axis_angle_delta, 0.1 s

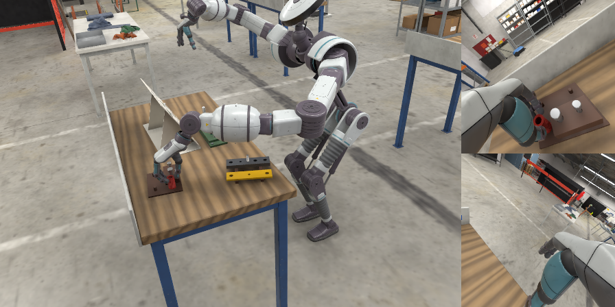R 592 -517 334, 1 1 -100, 31 -95 -1, 119, tips 21 -14 152, 30 130 154, 6 130 155. L 950 367 63, 0 0 -100, -100 0 0, 24, tips 21 -33 153, 34 -78 155, 9 -76 155. Base. Camera 1108 1621 894, -27 -81 -52, -93 36 -8

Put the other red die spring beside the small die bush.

right position: 0.0 0.0 0.0; thumb: 0.0 0.0 0.0; index: 0.0 0.0 0.0; middle: 0.0 0.0 0.0
left position: 0.0 0.0 0.0; gripper: 0.6; thumb: 0.1 -1.3 -0.3; index: -0.1 0.5 -0.2; middle: 0.0 0.4 -0.2
base: 0.0 0.0 0.0
